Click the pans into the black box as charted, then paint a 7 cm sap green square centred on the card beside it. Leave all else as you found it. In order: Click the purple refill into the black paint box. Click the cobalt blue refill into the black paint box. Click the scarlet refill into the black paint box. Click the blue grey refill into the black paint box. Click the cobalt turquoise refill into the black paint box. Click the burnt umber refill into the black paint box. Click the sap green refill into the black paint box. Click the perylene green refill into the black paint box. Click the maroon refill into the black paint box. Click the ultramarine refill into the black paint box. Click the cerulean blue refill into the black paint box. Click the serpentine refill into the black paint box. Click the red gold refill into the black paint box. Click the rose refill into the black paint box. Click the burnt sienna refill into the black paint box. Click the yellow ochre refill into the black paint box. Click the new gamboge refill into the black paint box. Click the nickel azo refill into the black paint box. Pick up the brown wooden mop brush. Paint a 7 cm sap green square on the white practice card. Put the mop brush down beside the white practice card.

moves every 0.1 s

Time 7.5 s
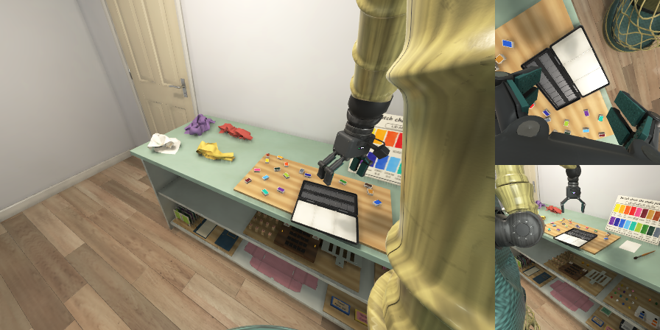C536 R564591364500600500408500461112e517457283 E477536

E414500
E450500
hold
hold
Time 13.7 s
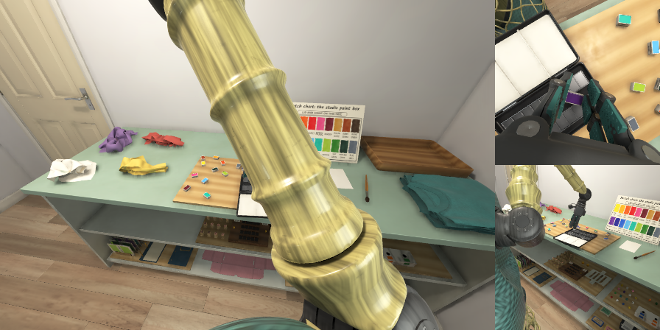C536 R509623400472594480443500582029e482485334 E460536

R545500511500525500500e521500516
R546501511500525499500e521500516
R546501511500526499500e520501516
R545502511501526500500e520502517
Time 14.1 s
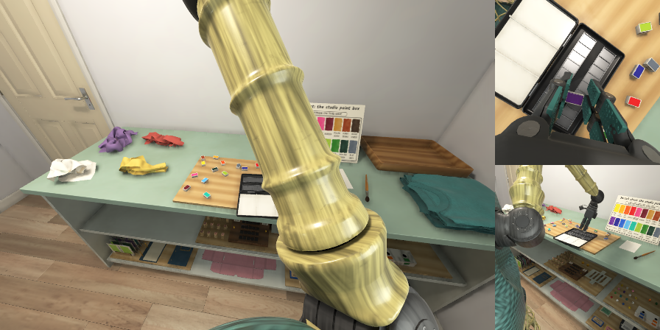C536 R529623405466594492479500598029e492485342 E460536

R543504510501524500500e520503516
R534506508500519499500e515504514
R523506505500513499500e510504510
R510503502500506499500e504502505
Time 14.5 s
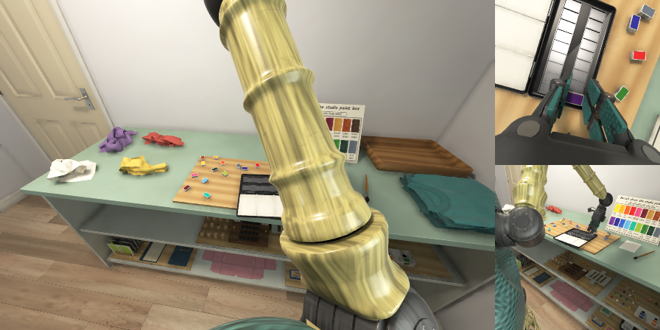C536 R542626408466594501504500600029e499487348 E460536

Re500501501
hold
hold
R500499500
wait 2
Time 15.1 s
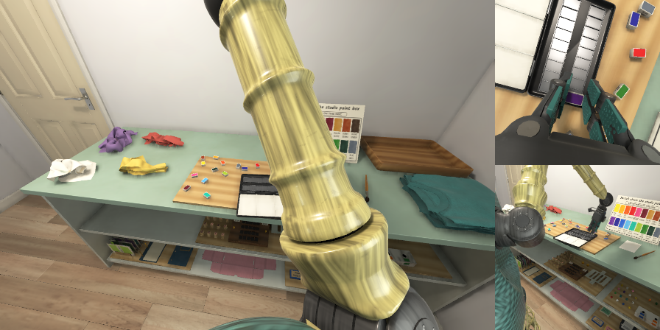C536 R542626408466594501505500600029e499487348 E460536

hold
R499499500
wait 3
R499505499
R499510498
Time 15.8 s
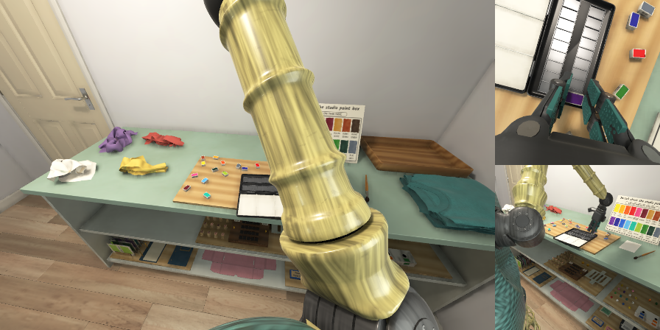C536 R542627408466594501504500600029e499487349 E460536

R499512499
R499511500e501506506
R499511500e501506507
R500510499e502505507
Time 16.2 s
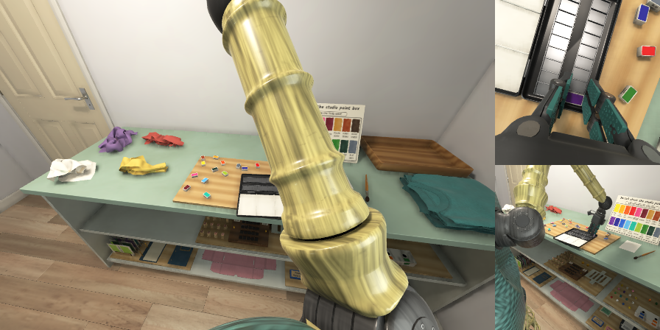C536 R542631408466594501505500600029e500489351 E460536

R500508499e502503505
Re501504503
hold
hold
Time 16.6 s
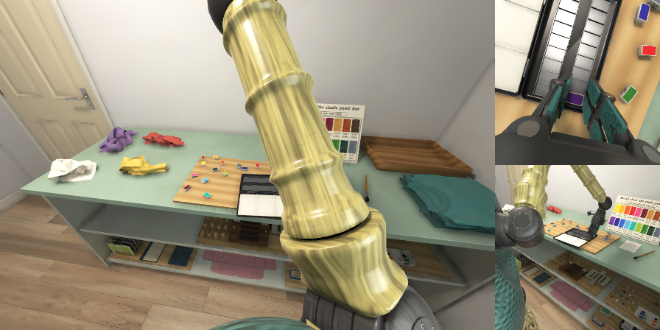C536 R542631409466594502504500600029e500489352 E460536

R499504500
R499501500500500501510
R499500500500500501509
hold
